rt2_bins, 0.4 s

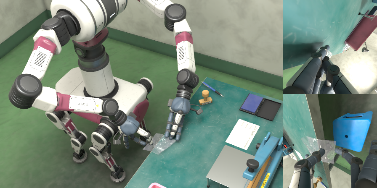R 557 -321 2, 56 18 -81, -82 0 -57, 26, tips 0 -22 145, 23 102 129, 0 21 146, -23 102 129. L 653 -256 44, 15 -84 -53, 50 -39 77, 0, tips 0 -21 143, 23 -10 156, 0 -31 158, -23 -9 156. Camera 1226 -1113 1268, -46 56 -69, 83 54 -12

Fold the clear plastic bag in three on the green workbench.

0 128 128 128 128 128 128 203 128 128 128 128 128 128 128 128 128 128 128 128 125 128 129 128 128 128 255 128 128 128 128 128 128 128 137 125 128 128 128
